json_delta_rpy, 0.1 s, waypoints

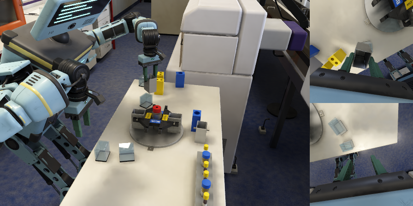R 330 -318 197, 0 0 -100, -1 -100 0, 55. L 461 194 163, 1 0 -100, -75 -66 0, 43. Base. Camera 695 -970 727, -15 84 -52, 98 18 1

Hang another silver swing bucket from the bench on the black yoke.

{"right": {"position": {"x": 0.2, "y": 0.4, "z": -0.1}, "rotation": {"roll": 0.4, "pitch": -0.3, "yaw": 0.8}}, "left": {"position": {"x": 16.1, "y": -29.9, "z": 5.0}, "rotation": {"roll": 0.0, "pitch": 0.0, "yaw": -9.0}, "grip": 0.30}, "base": {"forward": 0.2, "left": -0.4, "turn_left": 0.0}}
